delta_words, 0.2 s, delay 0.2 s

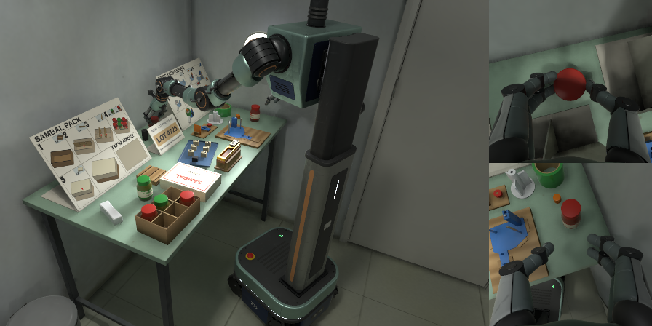R 182 697 1727, -44 82 37, 64 0 77, 50, tips 0 -34 145, 12 33 147, -12 33 146. L -410 761 1576, -37 87 32, 65 0 76, 39, tips 0 28 145, 12 -27 146, -12 -28 146. Base. Camera 847, 3 54 84, 100 -6 0

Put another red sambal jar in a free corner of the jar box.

R open 1t500500500i500500500m500499500 L up 41 close 15t500478492i500518495m500519495 B500500500
